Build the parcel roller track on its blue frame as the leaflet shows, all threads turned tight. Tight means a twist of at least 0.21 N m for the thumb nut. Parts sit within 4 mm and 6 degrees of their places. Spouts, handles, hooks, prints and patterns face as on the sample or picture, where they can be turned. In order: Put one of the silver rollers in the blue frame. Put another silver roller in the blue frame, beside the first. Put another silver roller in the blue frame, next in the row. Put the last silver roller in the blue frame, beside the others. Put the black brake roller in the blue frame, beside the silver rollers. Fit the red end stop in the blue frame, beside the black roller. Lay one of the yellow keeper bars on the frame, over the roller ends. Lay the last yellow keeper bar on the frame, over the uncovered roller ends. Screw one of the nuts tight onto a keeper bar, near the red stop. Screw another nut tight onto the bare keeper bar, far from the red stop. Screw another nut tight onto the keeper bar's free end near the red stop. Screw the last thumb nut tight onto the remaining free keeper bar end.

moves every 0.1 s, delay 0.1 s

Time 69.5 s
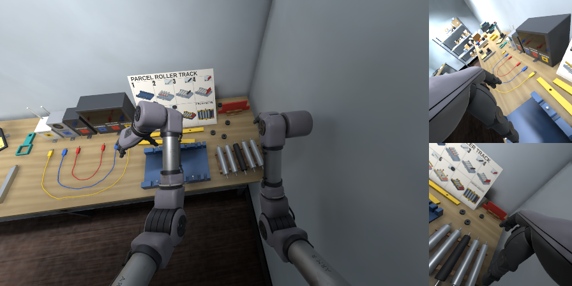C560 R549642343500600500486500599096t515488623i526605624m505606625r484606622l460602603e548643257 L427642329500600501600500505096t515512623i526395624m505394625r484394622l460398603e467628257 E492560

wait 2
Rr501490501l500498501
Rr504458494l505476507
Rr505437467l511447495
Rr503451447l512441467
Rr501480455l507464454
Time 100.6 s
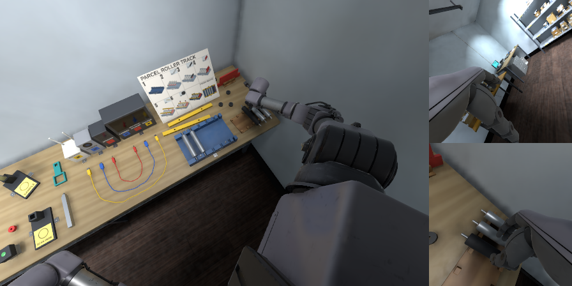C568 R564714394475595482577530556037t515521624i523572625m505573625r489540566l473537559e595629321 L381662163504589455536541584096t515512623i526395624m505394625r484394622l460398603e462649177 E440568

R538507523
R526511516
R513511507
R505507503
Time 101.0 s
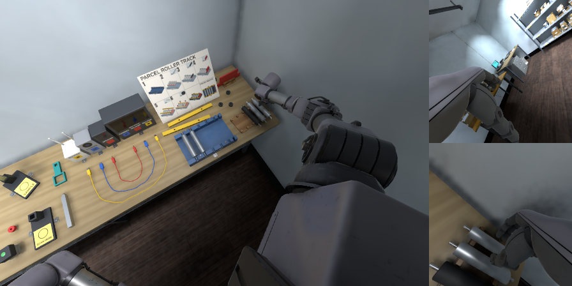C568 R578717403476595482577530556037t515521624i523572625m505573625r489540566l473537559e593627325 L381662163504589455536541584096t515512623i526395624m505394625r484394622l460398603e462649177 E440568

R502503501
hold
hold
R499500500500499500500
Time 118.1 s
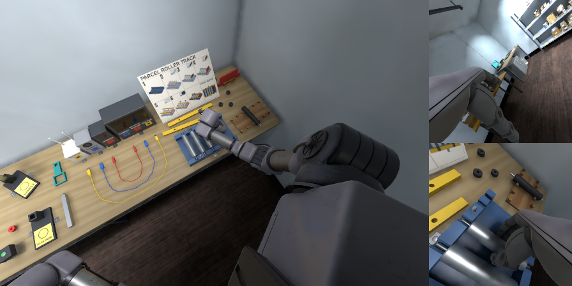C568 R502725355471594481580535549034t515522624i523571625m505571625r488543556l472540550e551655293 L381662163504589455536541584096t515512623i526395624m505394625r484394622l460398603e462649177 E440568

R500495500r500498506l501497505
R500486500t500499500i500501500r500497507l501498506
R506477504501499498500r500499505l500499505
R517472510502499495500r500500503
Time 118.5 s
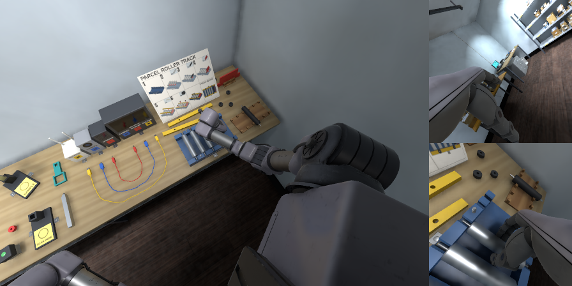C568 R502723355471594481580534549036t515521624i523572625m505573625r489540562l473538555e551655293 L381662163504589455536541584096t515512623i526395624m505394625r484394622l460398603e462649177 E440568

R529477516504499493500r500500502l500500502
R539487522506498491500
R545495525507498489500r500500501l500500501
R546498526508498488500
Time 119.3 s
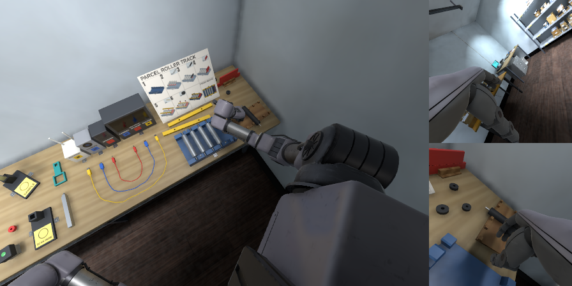C568 R532713373497600497582504557037t515521624i523573625m505573625r489540566l473538559e569651301 L381662163504589455536541584096t515512623i526395624m505394625r484394622l460398603e462649177 E440568

R545502525509498489500
R544504524508498489500
R536507520507498491500
R523511513505499494500
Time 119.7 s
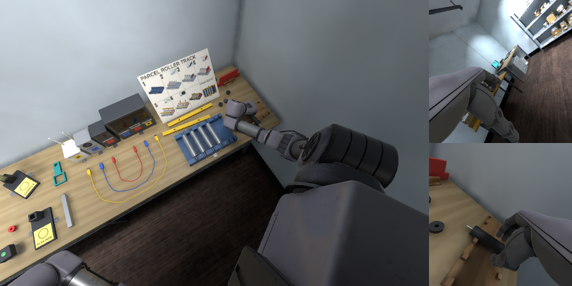C568 R552714384514599509580483558037t515521624i523573625m505573625r489540566l473538559e576648304 L381662163504589455536541584096t515512623i526395624m505394625r484394622l460398603e462649177 E440568

R512511506503499497500
R505506502
R503502501
hold
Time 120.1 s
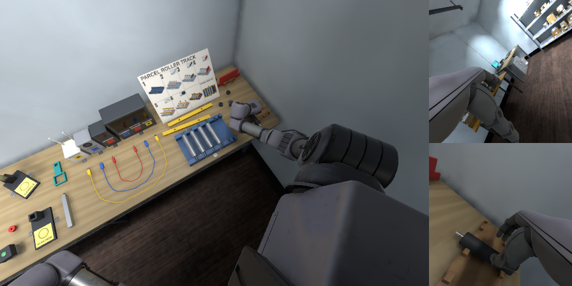C568 R559718388519597514578476559037t515521624i523573625m505573625r489540566l473538559e576648304 L381662163504589455536541584096t515512623i526395624m505394625r484394622l460398603e462649177 E440568

hold
R499500500
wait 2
R499506500500501499500
R499513501
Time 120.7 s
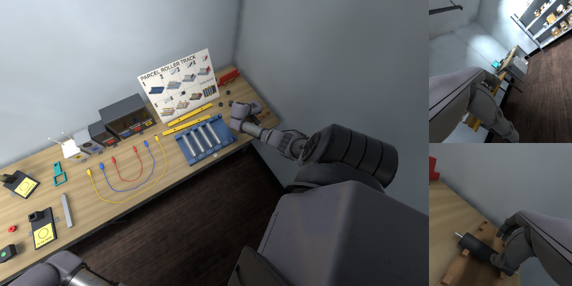C568 R560718388519597514578476559037t515521624i523573625m505573625r489540566l473538559e576648305 L381662163504589455536541584096t515512623i526395624m505394625r484394622l460398603e462649177 E440568

R498518500
R499519500
R500517500
R500514500
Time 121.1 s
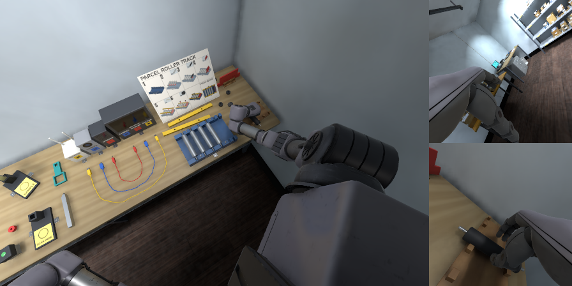C568 R559725389520597514578476558037t515521624i523573625m505573625r489540566l473538559e570649304 L381662163504589455536541584096t515512623i526395624m505394625r484394622l460398603e462649177 E440568

R500508500
hold
hold
hold
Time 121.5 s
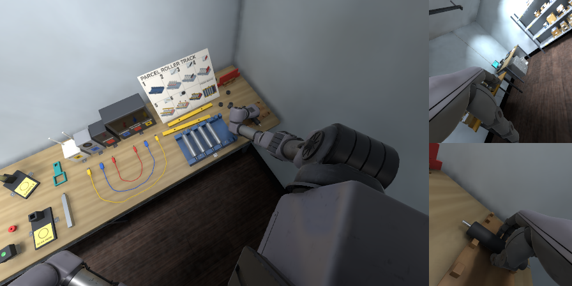C568 R559729389520597514578476558037t515521624i523573625m505573625r489540566l473538559e567650305 L381662163504589455536541584096t515512623i526395624m505394625r484394622l460398603e462649177 E440568

R500500500t500503500i500498500m500496500
Rt500504500i500496500m500495500
Rt500504500m500495500
Rt500503500i500496500
Rt500499500i500496500m500500499
Rt501502500i500499500m500497499
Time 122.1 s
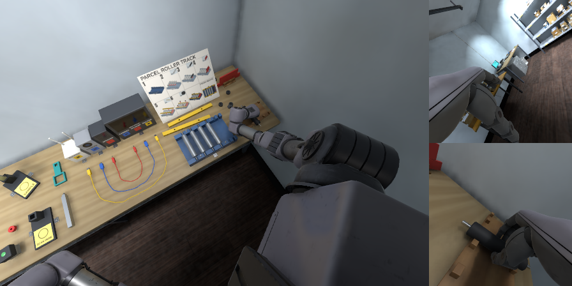C568 R559729389520597514578476558030t515524624i522569625m505569626r489540566l473538559e567650305 L381662163504589455536541584096t515512623i526395624m505394625r484394622l460398603e462649177 E440568

Rt501511498i500496499m500493498r500500498l500500498
Rt502519495i499493498m500490497r500500497
R499495500t502521494i499491497m500489496r500500497l500500497
R500486500i499490497m500488496r500500497
R497474498500501501500r500500497l500500498
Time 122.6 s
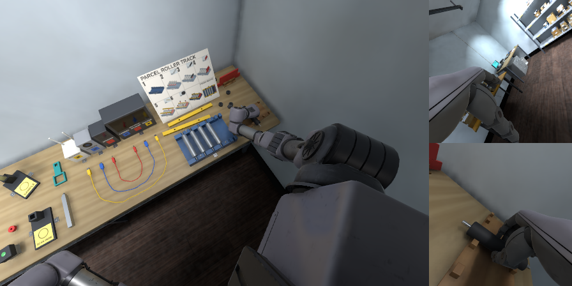C568 R559728389520597514578476558027t515526624i522568625m505568625r489540563l473538557e567650305 L381662163504589455536541584096t515512623i526395624m505394625r484394622l460398603e462649177 E440568

R491464495498501503500r500500497l500500498
R479465489495501507500t502521494m500489496r500501497l500500498
R466476483492502511500
R456486477490503513500r500501498l500501498
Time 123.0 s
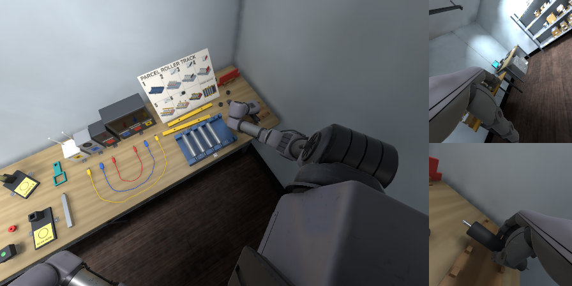C568 R555716386515598511580481558027t515526624i522567625m505567625r489541559l473538554e576648304 L381662163504589455536541584096t515512623i526395624m505394625r484394622l460398603e462649177 E440568

R453494474490503514500
R453499474490503515500
R453500474489503516500r500501499l500501498
R454501476490503515500
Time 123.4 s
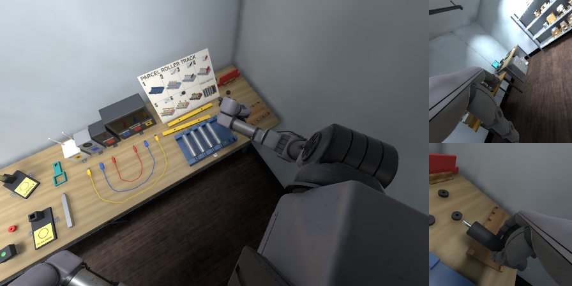C568 R536712375495600497583505555026t515526624i522567625m505567625r488541557l473539552e572650303 L381662163504589455536541584096t515512623i526395624m505394625r484394622l460398603e462649177 E440568

R455504476491503515500
R463508479492502512500
R476510486494502508500
R487509493497501505500
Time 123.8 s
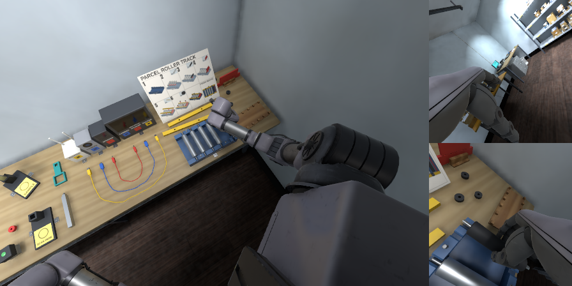C568 R517714365475596485582529550026t515526624i522567625m505567625r488542556l472540551e566652300 L381662163504589455536541584096t515512623i526395624m505394625r484394622l460398603e462649177 E440568

R494506497
hold
hold
hold
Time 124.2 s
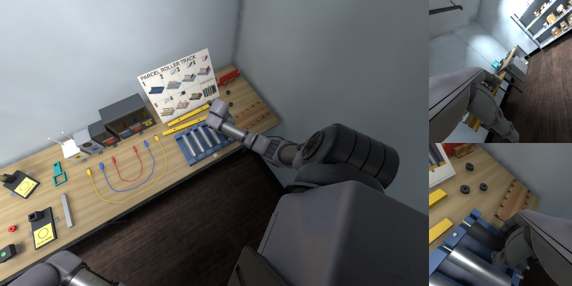C568 R513717362471594483581534548026t515526624i522567625m505567625r488542556l472540551e563652299 L381662163504589455536541584096t515512623i526395624m505394625r484394622l460398603e462649177 E440568

hold
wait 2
R501505501499499500500
R501511502
R501514501499499500500
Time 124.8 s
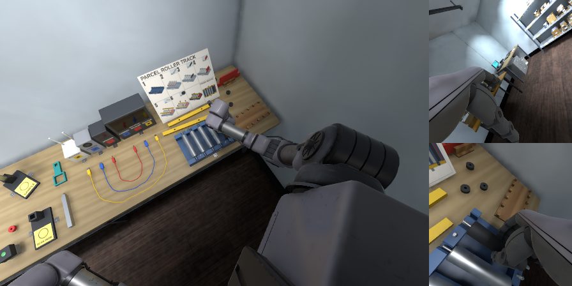C568 R513718363471594482581534548026t515526624i522567625m505567625r488542556l472540551e563652299 L381662163504589455536541584096t515512623i526395624m505394625r484394622l460398603e462649177 E440568

R500514500
R500514500
R500512500
R500506500
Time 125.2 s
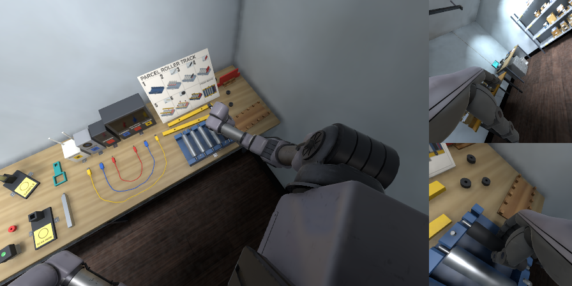C568 R513724363471594481580535549026t515526624i522567625m505567625r488542556l472540551e561653299 L381662163504589455536541584096t515512623i526395624m505394625r484394622l460398603e462649177 E440568

hold
hold
Rt500511497i500495499m500495498
R500500500t500499500i500499500m500499500
Ri500501500m500501500
